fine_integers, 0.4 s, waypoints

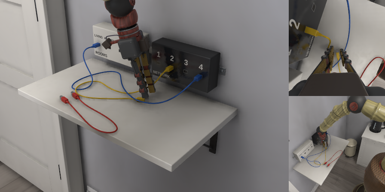R 713 15 45, 13 -24 -96, -87 -49 0, 23. Camera -1 -715 582, 61 63 -48, 72 -70 0
71335,1485,4467,25708,-15056,3554,2295

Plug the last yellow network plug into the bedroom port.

71437,1562,3058,26077,-14475,3604,2297
